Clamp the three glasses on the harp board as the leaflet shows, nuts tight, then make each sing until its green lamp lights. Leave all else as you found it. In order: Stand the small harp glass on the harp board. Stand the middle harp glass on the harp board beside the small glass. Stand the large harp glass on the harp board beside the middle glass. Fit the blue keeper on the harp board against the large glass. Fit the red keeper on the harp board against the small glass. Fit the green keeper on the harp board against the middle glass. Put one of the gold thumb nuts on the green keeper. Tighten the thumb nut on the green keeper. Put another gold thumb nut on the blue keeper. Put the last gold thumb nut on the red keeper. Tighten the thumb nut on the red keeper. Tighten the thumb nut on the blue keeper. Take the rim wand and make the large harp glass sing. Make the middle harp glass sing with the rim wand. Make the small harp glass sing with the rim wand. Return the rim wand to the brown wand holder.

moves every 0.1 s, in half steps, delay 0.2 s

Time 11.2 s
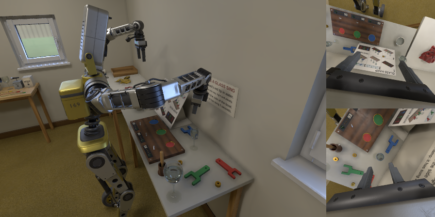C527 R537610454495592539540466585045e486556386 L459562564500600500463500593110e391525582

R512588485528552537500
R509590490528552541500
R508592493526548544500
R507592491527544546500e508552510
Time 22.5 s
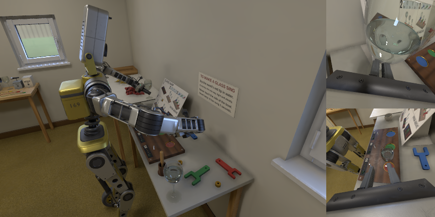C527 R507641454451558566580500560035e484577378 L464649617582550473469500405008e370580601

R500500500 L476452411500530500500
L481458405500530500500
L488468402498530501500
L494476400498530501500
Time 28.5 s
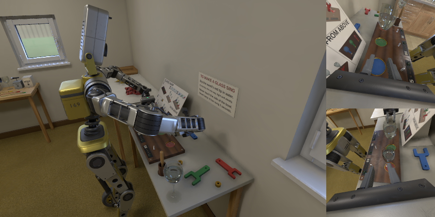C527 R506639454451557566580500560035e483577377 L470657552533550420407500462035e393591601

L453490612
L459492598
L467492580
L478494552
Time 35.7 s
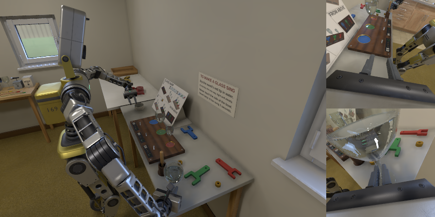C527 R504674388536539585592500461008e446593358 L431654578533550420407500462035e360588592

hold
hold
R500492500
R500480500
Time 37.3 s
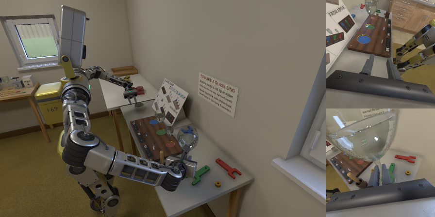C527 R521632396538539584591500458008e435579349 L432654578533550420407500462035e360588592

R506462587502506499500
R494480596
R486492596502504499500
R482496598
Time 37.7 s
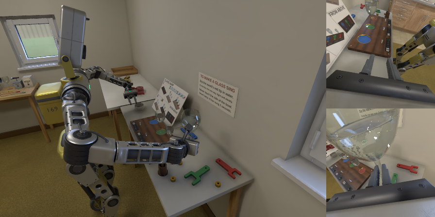C527 R525622412541539582589500455008e435578349 L432654578533550420407500462035e360588592

R480498599500502500500
R480498599500504500500
R482498598e535496519 Le498500501
R482498598500502500500
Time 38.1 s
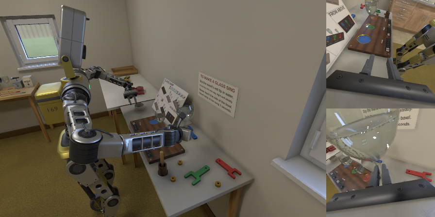C527 R521621433543539581588500453008e439578351 L432654578533550420407500462035e360588592

R482498598500504500500
R478500599
R481496600502502499500
R482496598499504498500
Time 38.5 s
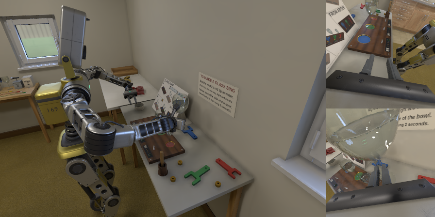C527 R517621454545539580587500451008e447577356 L432654578533550420407500462035e360588592

R483498595499504498500e562440584
R484496593500504500500e553466583
R483500595500504500500e548488580
R482496598e544500580
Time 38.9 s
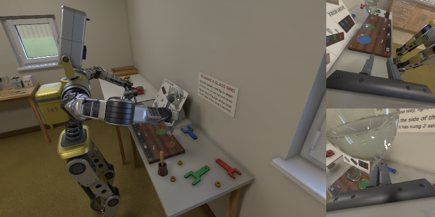C527 R514621475547539579586500449008e461564372 L431654578533550420407500462035e360588592

R480500599500504500500e538504582
R480498599502504499500e532498590
R482498598
R482494598502502499500
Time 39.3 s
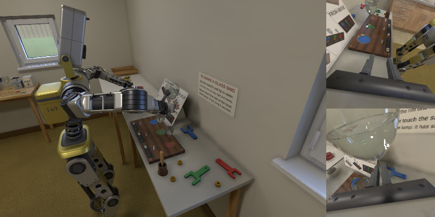C527 R510621496549540578585500447008e471562390 L432654578533550420407500462035e360588592

R481498596500504500500
R481498596500504500500
R482496598502504499500
R482496598
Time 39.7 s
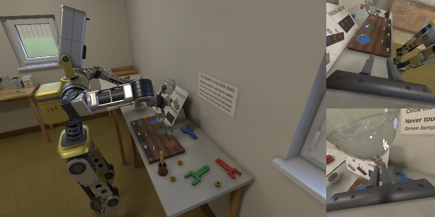C527 R506622517551540576583500445008e475561411 L432654578533550420407500462035e360588592

R482498598499504498500
R481500596499504498500
R474510592
R466524582502504499500e469526585
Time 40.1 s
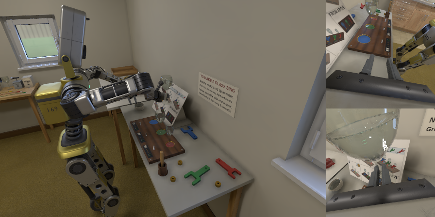C527 R502621538553539575582500442008e473561433 L432654578533550420407500462035e360588592

R457546558
R449566531500504500500
R448578502500504500500e497574516
R448580485e501582504
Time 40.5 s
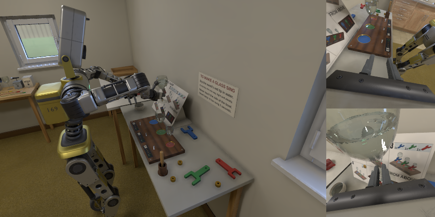C527 R494629554555539574580500440008e467567451 L431654578533550420407500462035e360588592

R450582478502502499500e497572503
R450580480e493572498
R453578483e491578493
R464568483e489566493
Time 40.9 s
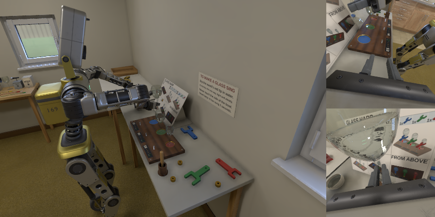C527 R483646551557539573579500438008e466582454 L432654578533550420407500462035e360588592

R477560489e485552501
R485550495e485548501
R493536498498500501500e490540495
R497520499e494528494
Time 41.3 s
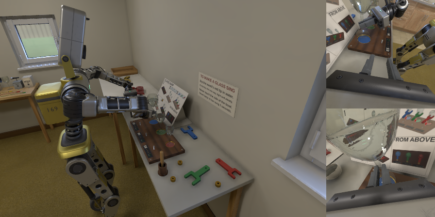C527 R476661548557539573579500438008e464596453 L432654578533550420407500462035e360588592

R501508497
R499504498
hold
hold
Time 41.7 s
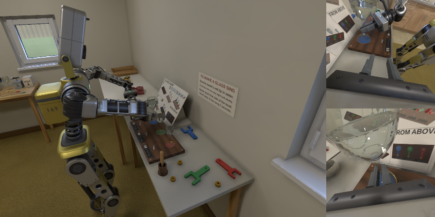C527 R476665548557539572579500438008e462602452 L432654578533550420407500462035e360588592

hold
R498504501502500499500
R498508501
R497512499
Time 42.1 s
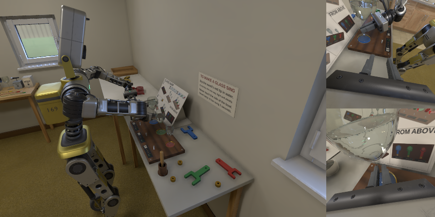C527 R476665548557539572579500438008e462602452 L432654578533550420407500462035e360588592

R497512499
R497510499
R500508500
hold
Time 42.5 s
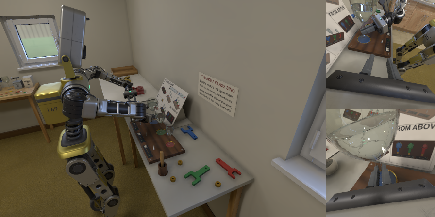C527 R475668548557539573579500438008e461605452 L432654578533550420407500462035e360588592

hold
hold
R500504500500500500506
R500508500
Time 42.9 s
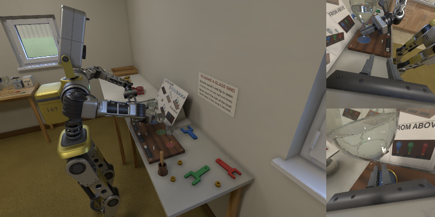C527 R476669548557539573579500438008e461605452 L431654578533550420407500462035e360588592

hold
R500512500498500501510
R500512500498500501506
R499500498500502500516
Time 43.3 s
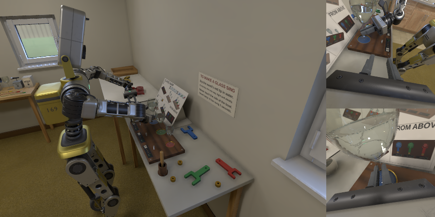C527 R475669548557538573579500438018e460606452 L431654578533550420407500462035e360588592

R494492489
R486486479500500500500
R469476462
R453462447
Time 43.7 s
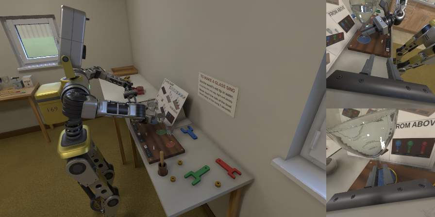C527 R475669547557539572578500438015e460606452 L431654578533550420407500462035e360588592

R439440441
R429420445e526460478
R423404458e519454493
R429394468e512454504
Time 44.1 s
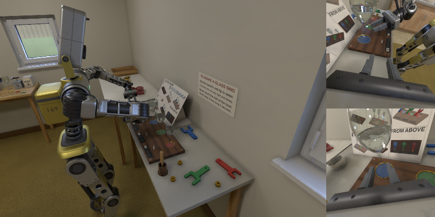C527 R464659536557539572579500438034e466602445 L432654578533550420407500462035e360588592

R450384480e512446504
R480374492e515430499
R520376510
R550386520
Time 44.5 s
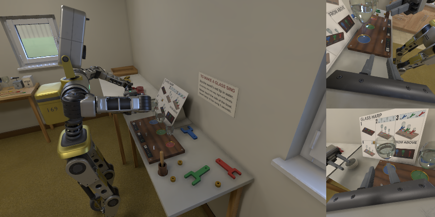C527 R451636529557539572579500438034e470591444 L431654578533550420407500462035e360588592

R560404525
R555424523
R540448516
R524468508
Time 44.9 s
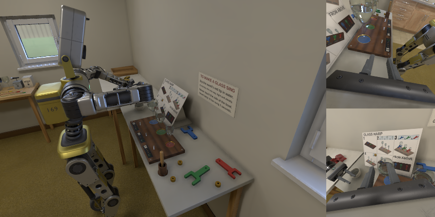C527 R461614533557539572579500438034e473575440 L432654578533550420407500462035e360588592

R510484505
hold
hold
R500502500
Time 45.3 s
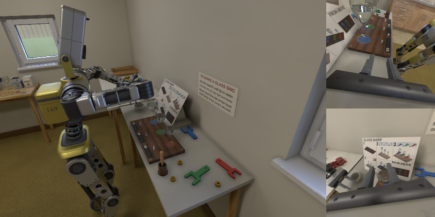C527 R465608535557539572579500438034e474570437 L431654578533550420407500462035e360588592

hold
hold
hold
R502502499
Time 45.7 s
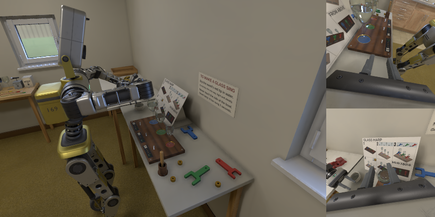C527 R465608535557539572579500438034e474570437 L431654578533550420407500462035e360588592

hold
hold
hold
B504500505
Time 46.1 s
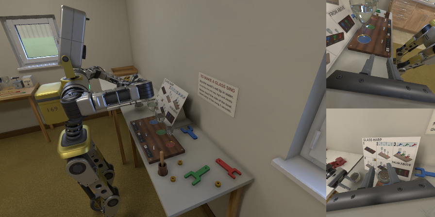C527 R466608535557539572579500438034e474570437 L431654578533550420407500462035e360588592

B513500518
R501500502 B525501536
R502502506 L501502504 B535502552
L499502503 B541502560
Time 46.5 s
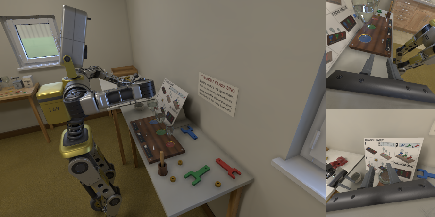C527 R466608539555539574581500441034e476570440 L430654581536550421409500459035e359588593

B541502559
R497500499 B534501550
L500500500 B524501535
R497498497 B511501516
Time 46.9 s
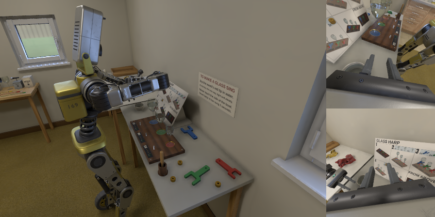C527 R467608563541539582589500455034e493570465 L425654597549550428417500444035e352588597

R501498496 L501498497
hold
hold
hold
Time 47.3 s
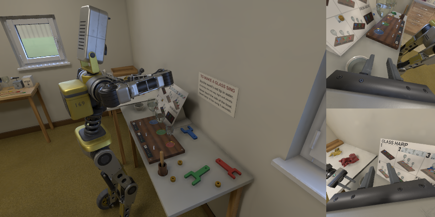C527 R466608569538539584591500459034e498570476 L423654601552550430420500440035e350588598

hold
hold
R508502493500502506511
R518504485501504515500
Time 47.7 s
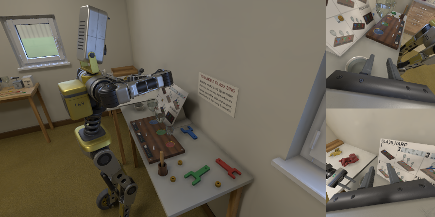C527 R466608568538539584591500459034e498570475 L423654601552550430420500441035e350588598

R533508473501508527500
R549512459502514540500
R565516445501520555500
R579518436501524563500
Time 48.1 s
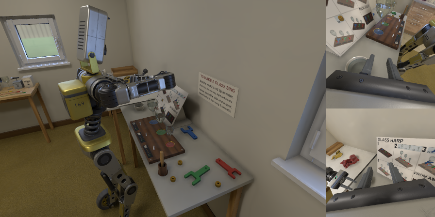C527 R471609564535544583588513455045e501572470 L423654601552550430420500440035e350588598

R584520432500528566500
R585520429498532566500
R583518430496536565500
R585518429493538564500
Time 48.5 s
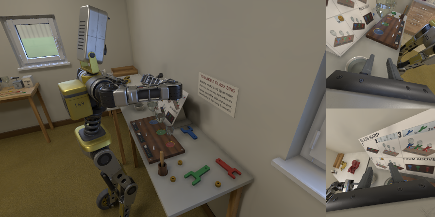C527 R488613550527558577564549441045e508577448 L423654601552550430420500440035e350588598

R585520429493540562500
R585522429490542561500
R581526430489544557500
R576532434486544556500e493498462
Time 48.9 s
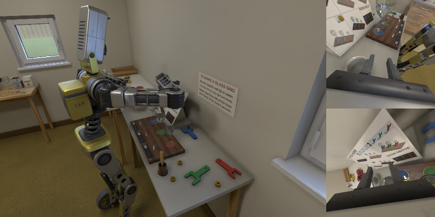C527 R506617535517571568516566427045e508578428 L423654601552550430420500440035e350588598

R569544439484546555500e495504481
R563558444483550553500e498512494
R554574449480552550500e500514500
R549584453479552548500
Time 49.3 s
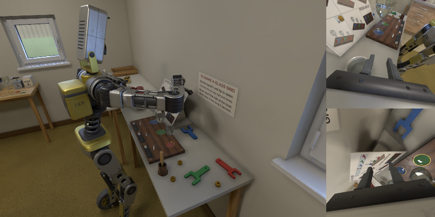C527 R522625521506583556464554424045e507579420 L423654601552550430420500440035e350587598

R546590458478554544500
R543598459474554541500
R543606459475552537500
R543608461479544529500
